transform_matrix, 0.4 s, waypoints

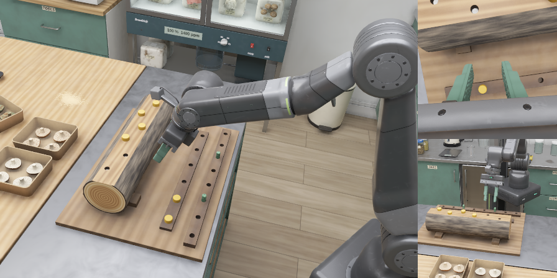R 329 -537 166, 22 -35 -91, -85 -53 0, 38. Camera 773 69 838, -54 -55 -64, -76 65 9
matrix: 0.484 -0.847 0.219 0.329 -0.772 -0.531 -0.348 -0.537 0.411 0.000 -0.911 0.166; gripper: 0.038

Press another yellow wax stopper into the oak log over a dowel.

matrix: 0.516 -0.825 0.229 0.317 -0.755 -0.565 -0.334 -0.480 0.404 0.000 -0.915 0.063
